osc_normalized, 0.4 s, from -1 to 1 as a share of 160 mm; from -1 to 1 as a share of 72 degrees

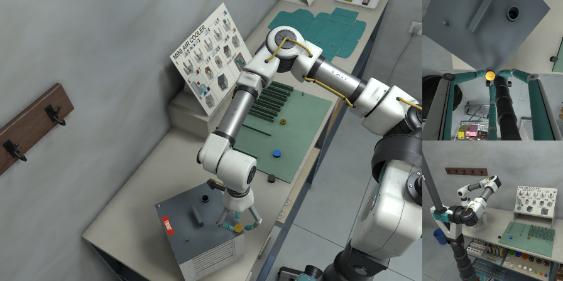R 358 97 243, 0 0 -100, -48 -88 0, 38, tips 0 -25 200, 22 12 200, -22 13 200. Base. Camera 146 506 1217, 36 -52 -78, -87 -49 -7

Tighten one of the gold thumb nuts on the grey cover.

[-0.005, 0.016, -0.096, 0.000, 0.000, 0.000, 0.57, 0.000, 0.000, 0.000, 0.000, 0.000, 0.000, 0.000, 0.000, 0.000, 0.000, 0.000, 0.000]
